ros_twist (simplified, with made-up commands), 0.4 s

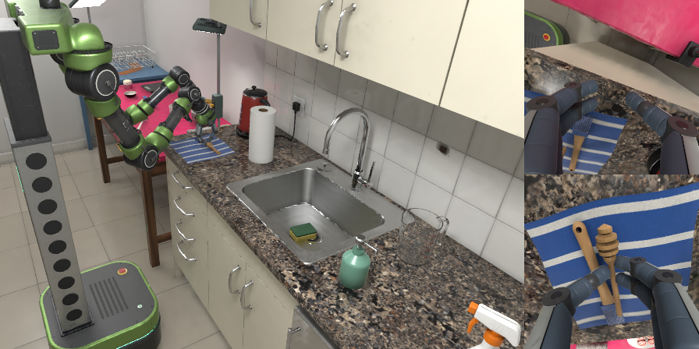R 574 -2 964, 1 0 -100, -99 10 -1, 4, tips 0 -10 145, 12 11 146, -12 11 147. L 616 235 983, -1 0 -100, 96 28 -1, 32, tips 0 25 145, 12 -24 147, -12 -24 146. Base. Camera -178 -1549 1774, 49 71 -50, 84 -54 5

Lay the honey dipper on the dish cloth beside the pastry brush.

right_twist: {linear: {x: -0.005, y: -0.001, z: -0.001}, angular: {x: 0.00, y: 0.00, z: 0.00}}
right_gripper: {position: 0.000}
right_thumb: {thumb_x: 0.000, thumb_y: -0.002, thumb_z: 0.002}
right_index: {index_x: 0.000, index_y: 0.005, index_z: 0.002}
right_middle: {middle_x: 0.000, middle_y: 0.000, middle_z: 0.000}
left_twist: {linear: {x: 0.001, y: 0.000, z: 0.000}, angular: {x: 0.00, y: 0.00, z: 0.00}}
left_gripper: {position: 0.032}
left_thumb: {thumb_x: 0.000, thumb_y: 0.000, thumb_z: 0.000}
left_index: {index_x: 0.000, index_y: 0.000, index_z: 0.000}
left_middle: {middle_x: 0.000, middle_y: 0.000, middle_z: 0.000}
cmd_vel: {linear: {x: 0.000, y: 0.000}, angular: {z: 0.000}}
